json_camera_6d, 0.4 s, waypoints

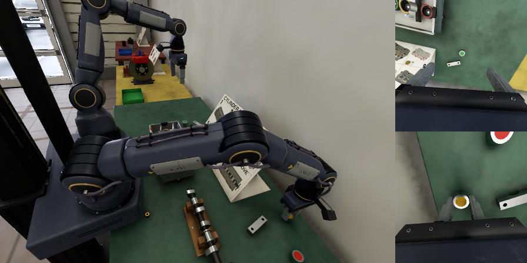R 329 297 640, -6 81 58, -94 16 -31, 32. L -103 -279 923, -6 81 58, -46 -53 71, 110. Base. Camera 629, 5 -81 -58
{"right": {"position": [0.329, 0.297, 0.640], "rotation": [0.342, 0.559, -0.755, -0.938, 0.155, -0.309], "gripper": 0.032}, "left": {"position": [-0.103, -0.279, 0.923], "rotation": [-0.884, 0.230, -0.408, -0.465, -0.533, 0.707], "gripper": 0.110}, "base": [0.000, 0.000, 0.000]}

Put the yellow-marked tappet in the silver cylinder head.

{"right": {"position": [0.279, 0.252, 0.614], "rotation": [0.341, 0.559, -0.755, -0.938, 0.157, -0.308], "gripper": 0.019}, "left": {"position": [-0.104, -0.279, 0.923], "rotation": [-0.884, 0.230, -0.407, -0.465, -0.533, 0.707], "gripper": 0.110}, "base": [0.000, 0.000, 0.000]}
